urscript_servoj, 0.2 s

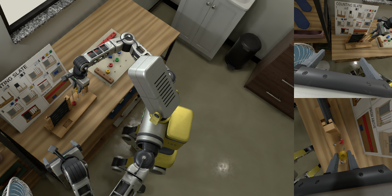R joints 93 33 -86 92 -86 83 -6, 495 -94 966, 9 19 -98, 90 -43 0, 27. L joints 79 74 -28 113 -76 98 7, 396 302 1186, 52 -37 -77, -58 -81 0, 110. Torso joints 377. Base. Camera 177 506 2232, -5 -47 -88, -95 -25 18
servoj([1.6160, 0.5796, -1.5085, 1.5977, -1.5042, 1.4453, -0.1103]) # right
rq_move(192) # right
servoj([1.3729, 1.2877, -0.4964, 1.9691, -1.3206, 1.7056, 0.1300]) # left
rq_move(0) # left
set_torso([0.377])
set_base([0.000, 0.000, 0.0000])

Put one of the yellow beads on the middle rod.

servoj([1.6148, 0.4938, -1.5627, 1.5200, -1.5243, 1.5129, -0.1043]) # right
rq_move(203) # right
set_base([0.000, 0.000, 0.0003])
